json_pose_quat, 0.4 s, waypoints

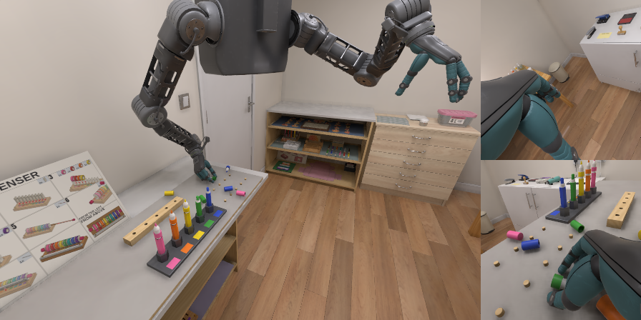R -98 -140 26, 43 45 -78, 72 -69 0, 20, tips 16 23 125, 16 71 126, 6 43 74, -10 40 66. L 543 168 477, 0 0 -100, -100 0 0, 96, tips 15 12 123, 21 -106 124, 4 -106 125, -13 -107 122. Base. Camera 749 -546 570, -75 50 -43, 56 83 -1
{"right": {"position": [-0.098, -0.140, 0.026], "rotation": [0.130, -0.868, -0.371, -0.304], "gripper": 0.020, "thumb": [0.016, 0.023, 0.125], "index": [0.016, 0.071, 0.126], "middle": [0.006, 0.043, 0.074], "ring": [-0.010, 0.040, 0.066]}, "left": {"position": [0.543, 0.168, 0.477], "rotation": [0.000, 0.707, -0.707, 0.000], "gripper": 0.096, "thumb": [0.015, 0.012, 0.123], "index": [0.021, -0.106, 0.124], "middle": [0.004, -0.106, 0.125], "ring": [-0.013, -0.107, 0.122]}, "base": [0.000, 0.000, 0.000]}

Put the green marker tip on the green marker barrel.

{"right": {"position": [-0.099, -0.140, 0.028], "rotation": [0.130, -0.869, -0.370, -0.302], "gripper": 0.008, "thumb": [0.015, 0.030, 0.125], "index": [0.015, 0.061, 0.125], "middle": [0.006, 0.043, 0.073], "ring": [-0.010, 0.040, 0.065]}}
